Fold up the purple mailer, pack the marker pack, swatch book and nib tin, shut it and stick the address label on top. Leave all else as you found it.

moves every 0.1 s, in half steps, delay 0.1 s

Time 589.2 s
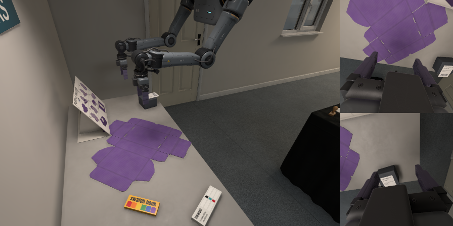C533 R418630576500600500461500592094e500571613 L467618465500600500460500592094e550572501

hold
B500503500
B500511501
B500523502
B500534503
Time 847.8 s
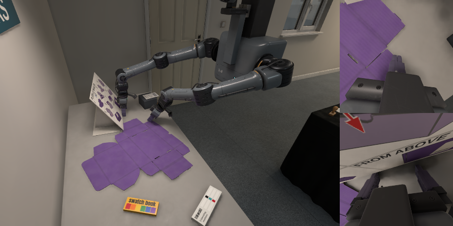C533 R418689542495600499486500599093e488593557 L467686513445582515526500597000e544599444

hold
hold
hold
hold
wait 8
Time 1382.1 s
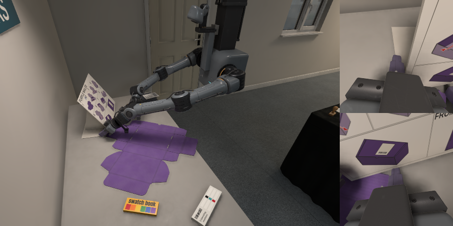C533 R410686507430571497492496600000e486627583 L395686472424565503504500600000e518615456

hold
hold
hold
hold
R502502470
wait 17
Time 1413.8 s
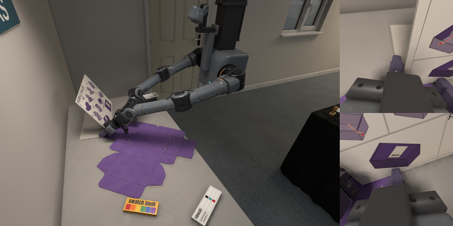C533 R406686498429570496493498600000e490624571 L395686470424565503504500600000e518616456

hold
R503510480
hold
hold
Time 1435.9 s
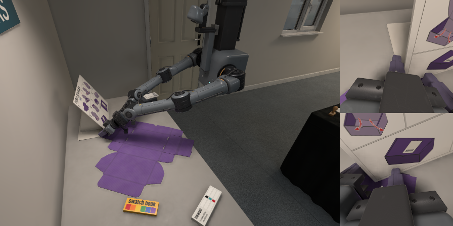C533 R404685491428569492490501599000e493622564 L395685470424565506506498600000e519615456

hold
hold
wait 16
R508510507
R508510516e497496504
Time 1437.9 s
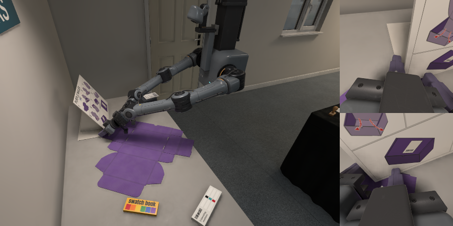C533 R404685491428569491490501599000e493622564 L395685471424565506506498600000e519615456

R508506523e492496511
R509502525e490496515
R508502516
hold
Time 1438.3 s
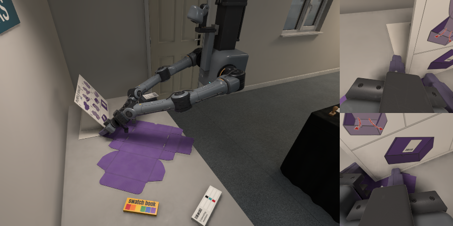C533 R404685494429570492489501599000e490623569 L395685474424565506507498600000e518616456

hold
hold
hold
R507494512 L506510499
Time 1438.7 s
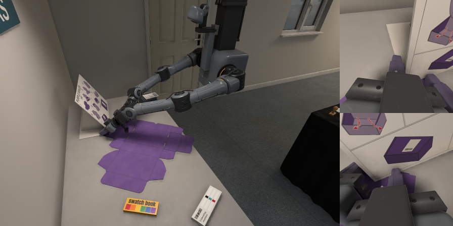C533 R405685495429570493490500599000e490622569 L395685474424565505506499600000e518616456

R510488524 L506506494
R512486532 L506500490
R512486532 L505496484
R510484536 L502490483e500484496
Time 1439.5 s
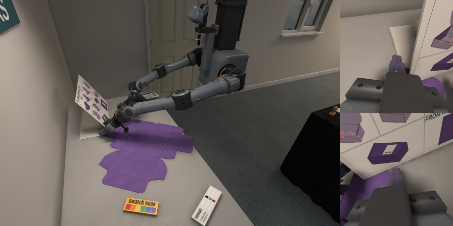C533 R408680507430571493490500599000e483624587 L396683470424565504506500600000e519613454

R501500524 L501494497
R500500513
hold
hold
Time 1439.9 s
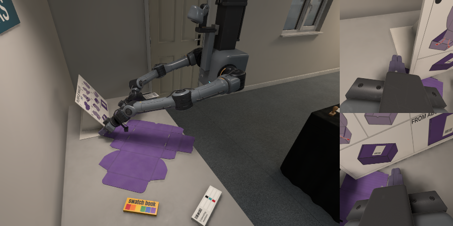C533 R409679514430571493490500599000e482626594 L396681470424565504506500600000e519612454

hold
L506482499
L512462501
L515452499
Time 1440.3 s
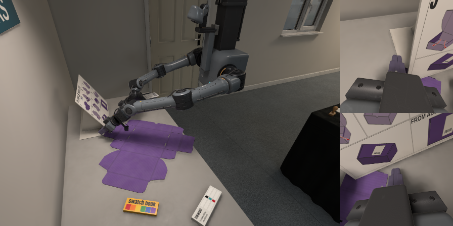C533 R409679514430571493490500599000e482626594 L396680470424565504506500600000e519611452

R504500498500498500500 L515450499501498502500
R518500500500486500500 L516448501
R534502505501476497500e492496545 L516448501
R543500509503470496500 L515450503498500501500e511464478
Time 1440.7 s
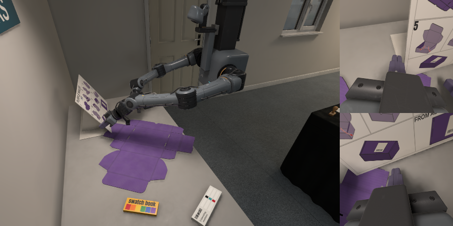C533 R410679514430571489485500599000e482626596 L400668469424565504505500600000e523605445

R548498504503466496500 L512452505499498503500
R552500504503464496500 L496464514501492506500
R552500504503464496500 L480478526501484511500
R551500507502464495500 L472482537499482512500
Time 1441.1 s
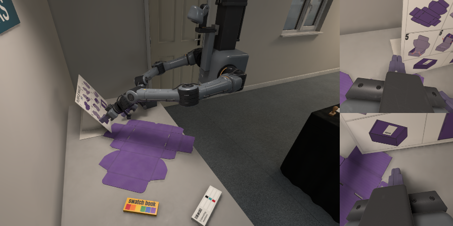C533 R421679515436573474461499592000e481625609 L401658471422562501502500600000e524599442

R550500510500464496500 L471484536498482513500
R551498507501464497500e504492550 L473488521498486510500
R552500504503464496500e502486542 L474494511501492506500
R554498503503464496500 L473496501500496504500
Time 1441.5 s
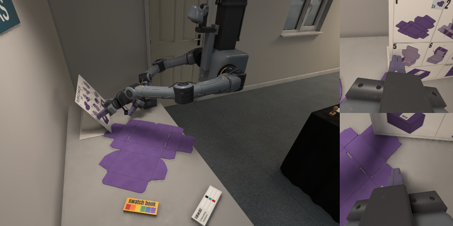C533 R434679517449575457435499576000e481625620 L395655478417555490489500599000e519601450

R551500502503466496500 L475498495
R542500485501478497500 L485498497
R535500463499490498500
R531500447499496498500
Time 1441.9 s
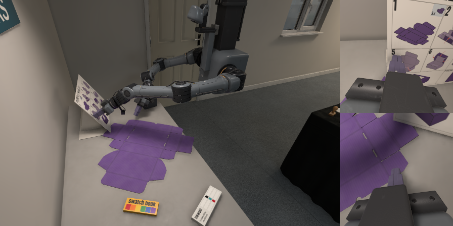C533 R444679515460576449421500561000e482624626 L390654478417554489487500599000e517602455

R526500443
R525498444
R527498445e496498446
R527500445e498498445
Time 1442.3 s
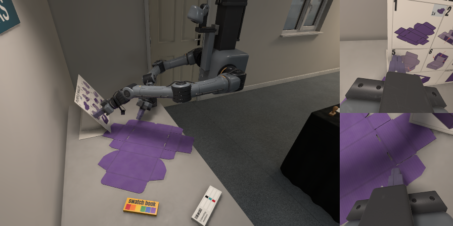C533 R450679504461576448420500560000e481625615 L390654478417554490487500599000e517602455

R527500445e501500445
R527502445
R527500445
R528500447
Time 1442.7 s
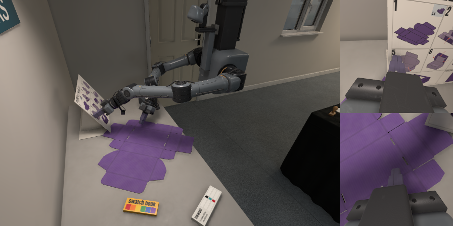C533 R456679490461577448420500560000e481625603 L390654477417554490487500599000e517601455

R527498448
R525500448
R523504454
R514518475e507500474
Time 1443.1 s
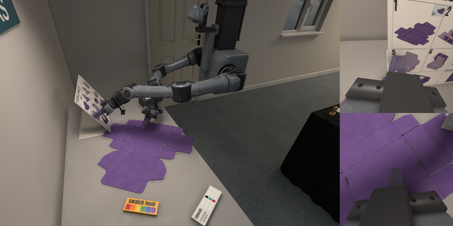C533 R462679479462577448420500560000e483626591 L390654477417554490487500599000e517601455

R503528494
R498530501
R498530501
R500522500
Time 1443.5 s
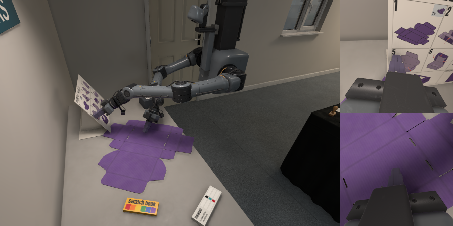C533 R463684476461577449420500560000e484628588 L390654477417554489487500599000e517601455

R500514500
R501516502
R501520502
R501522502
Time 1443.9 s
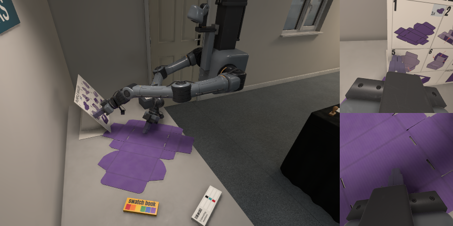C533 R463686476461576448420500560000e485629589 L390654477416554489487500599000e517601455

R501524502
hold
hold
hold
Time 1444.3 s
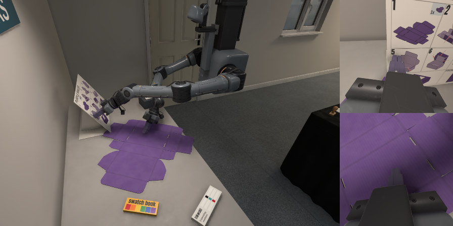C533 R463686476461576447420500560000e485629589 L390654477416554489487500599000e517601455

hold
hold
L500500500
L498500501
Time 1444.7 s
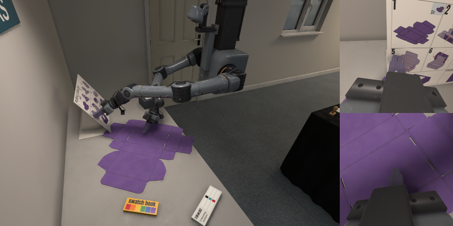C533 R463686476461576447420500560000e485629589 L390654477416554489487500599000e517602455

L496500502
L496500500
L496500500
L494500501
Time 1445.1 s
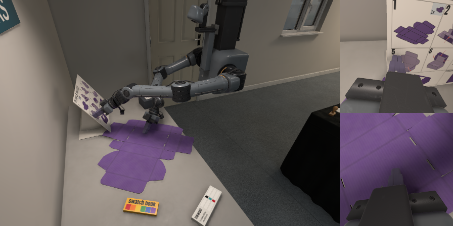C533 R463686476461575447420500560000e485629589 L389654477417554489487500599000e517602456

L494500501500502500500
L492500502
hold
L493502504
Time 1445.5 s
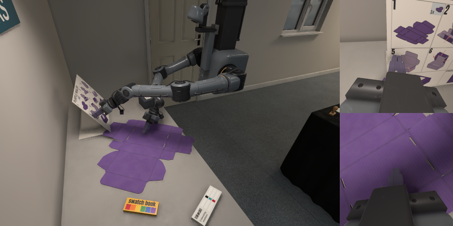C533 R463686476460575448420500560000e485629589 L389653477417554490488500599000e516601457

L491502505
L491502505
L491502505
L489502506
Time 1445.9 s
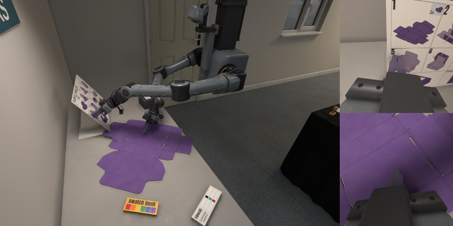C533 R462686476460575448420500561000e485629589 L388653477417554489487500599001e516601458

L489502506
L489504506
L490504507
L492504506501504502500
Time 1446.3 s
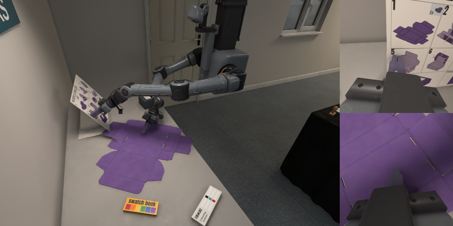C533 R462686476460575448421500561000e485629589 L387653477417555489487501599001e515602460

L492504506
L491504509
hold
L491504509
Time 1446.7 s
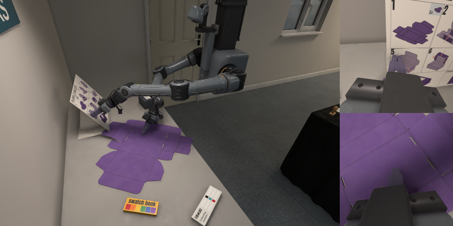C533 R462686476460575448421500561000e485629589 L386653478417555490488501599001e515602460

L491504509
L491504509
L492504511
L490504512
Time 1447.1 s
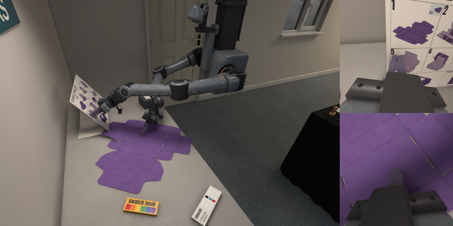C533 R462686476459575448421499561000e485629589 L386653478417555490488501599001e515602461

L490504512503504501500
L490504512
hold
L491504514
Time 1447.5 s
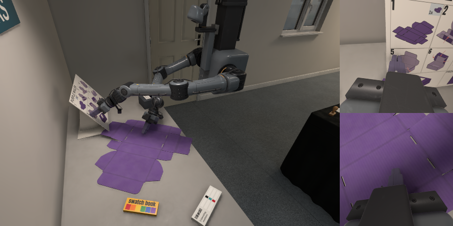C533 R462686476459575448421499561000e485629589 L385653478417555490488500599001e514602462

hold
L491504514
L491504514
L491504514
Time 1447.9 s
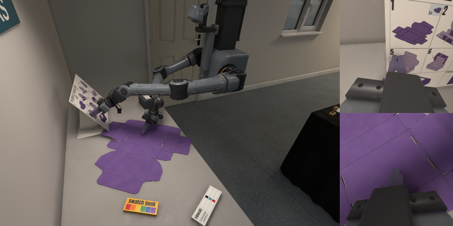C533 R461686476459575448421499561000e485629589 L385653478417555490488501599001e514602463

L491504514501504502500
L491506514
L491506514
L491506514
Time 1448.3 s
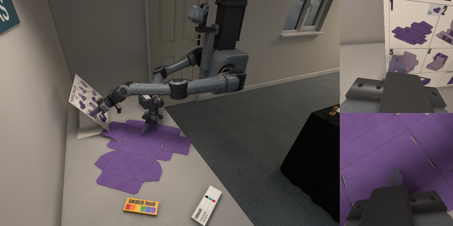C533 R461686476459575448421499561000e485629589 L385652479417555490489501599001e514602464

L490506515
hold
L493506513
hold
hold
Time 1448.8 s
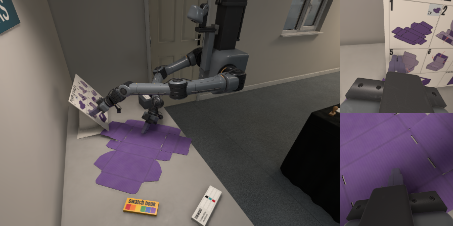C533 R461686476459575448421499561000e485629589 L384652479417555490489501599001e513602465

L493506508
L496506505
L496508502
L497508499
L498508496
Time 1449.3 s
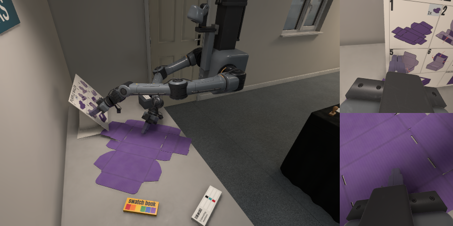C533 R461686476459575448421499561000e485629589 L384652479417555491489501599000e514602464

L498510492501502502500
L499510489
L500510487
L502510483
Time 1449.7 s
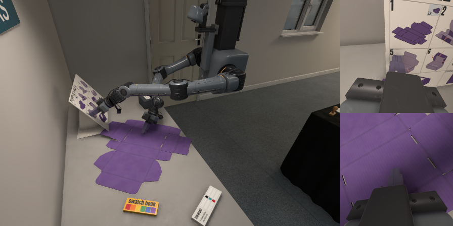C533 R461686476459575447421500561000e485629589 L384652479417555493491500600000e514602463

L501512481
hold
hold
hold
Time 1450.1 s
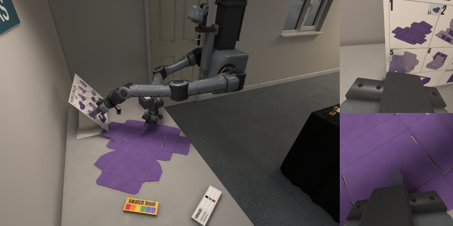C533 R461686476459575447421500561000e485629589 L384653478416554493491499600000e515602461

L499510489
L496510488
hold
L496510488
L494510489
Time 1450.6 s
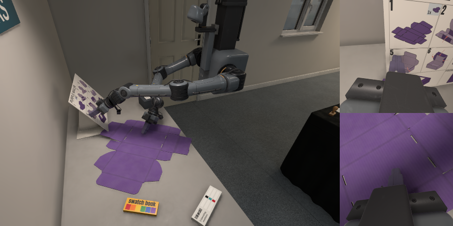C533 R461686476459575447421500561000e485629589 L384653477416554493491499600000e515602461

L495510491
L494510492
hold
L493510490
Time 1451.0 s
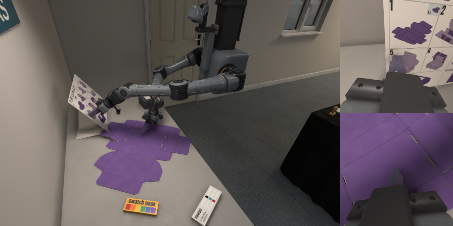C533 R461686476459575447421500561000e485629589 L384653477417555493491500600000e514602462

hold
L493510490
L492510489
hold
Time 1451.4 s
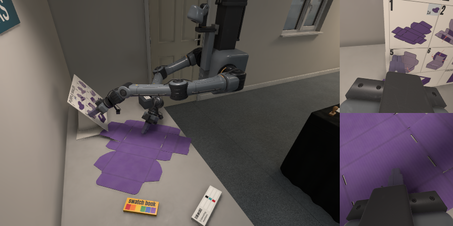C533 R461686476459575447421500561000e485629589 L383652477417555493491500600000e514602463

L493512490
hold
hold
L499512494
L504514495
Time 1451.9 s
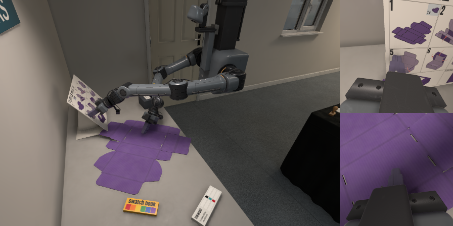C533 R461686476459575447421500561000e485629589 L383652477417555493491500600000e514602464

L510514497e503498489
L512514498
L513510500
L516510501
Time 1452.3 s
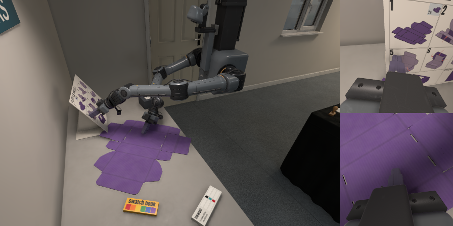C533 R461686476459575447421500561000e485629589 L384653477416554493491500600000e515602461

R511518503 L522508504
R507508501 L528506510
R505490502 L529504512
R504472503 L524504507
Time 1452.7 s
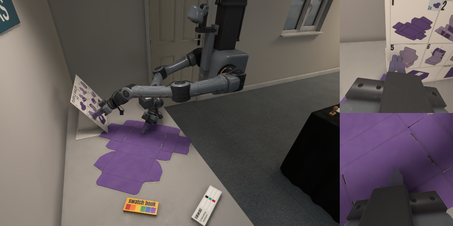C533 R462686476461576448420500560000e485629589 L389655478416554492490500600000e516602457

R486470516500510500500e493482504 L514502504
R469484535500520500500
R458492549500526500500
R454494558499530503500
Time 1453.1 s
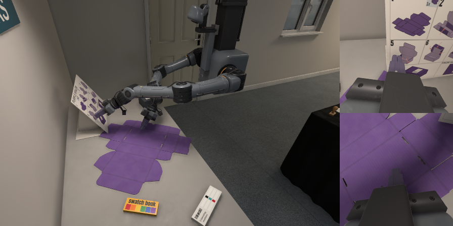C533 R457681481456576452427500568000e483627590 L392655479416554492490500600000e518601454

R451494562499534503500
R450494563499534503500 L503502496500502500500
R450494563499534503500e496500522 L513510486500508496500
R450492563499534503500e498498517 L526520477501516493500
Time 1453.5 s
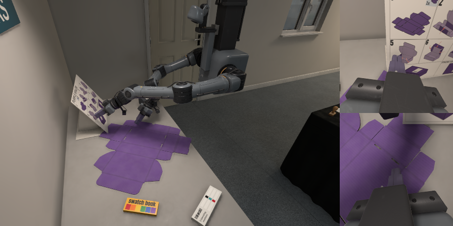C533 R448679493445575463443500582000e483628596 L392655479416554493491500600000e518601453

R451492562499534503500e499502514 L535526468500522491500
R453494561498534501500e499504512 L539528463499522489500
R453494557499534503500 L540526465499522489500
R451496549499534503500 L533528469501524488500
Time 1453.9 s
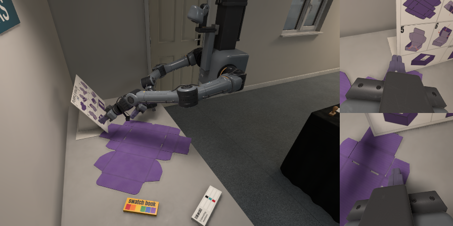C533 R436677509436574479469500595000e482629600 L400661472421561506507501600000e523601443

R451502528499534503500 L513534477500518491500
R450508513501534502500 L490538489500512496500
R451508506501534502500 L474540498501510497500
R451506506500532504500 L468542499501508497500
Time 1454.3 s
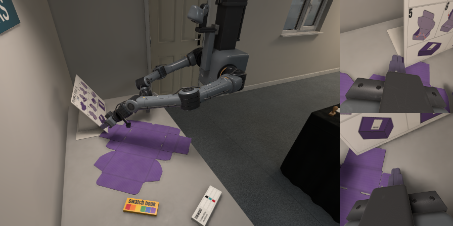C533 R425678515431573497495500600000e483629594 L401668468425565515520500598000e525603441

R454506506500532504500e512498451 L469542501499506498500
R456508507501532502500e513496448 L470542500499506498500
R466508504501526502500 L477534499499506498500
R474502502499518503500 L481526499499504498500
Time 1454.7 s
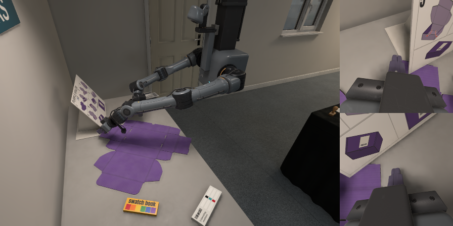C533 R415680517431571514520500598000e486628583 L395678467428566519526500597000e519610453

R487502500501510502500 L488514499
hold
L499500498500500500500
hold
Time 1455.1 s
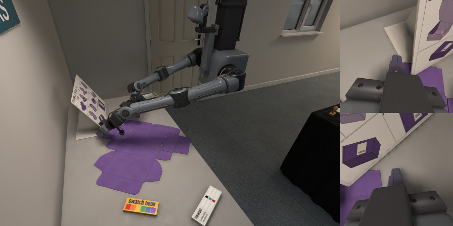C533 R412680517432571519526500597000e487626578 L393680467428567520527500596000e516613461

hold
hold
hold
R484506486500498500500 L490516498e488522554
